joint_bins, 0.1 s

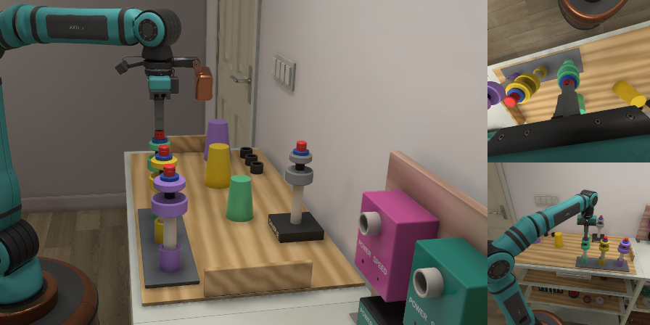R joints 2 -7 94 0 93 -33, 578 -21 1082, 0 0 -100, -50 86 0, 0. Base. Camera 1163 -1150 1436, -29 90 -33, 95 32 4

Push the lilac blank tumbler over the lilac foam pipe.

127 128 126 128 129 129 0 128 128 128
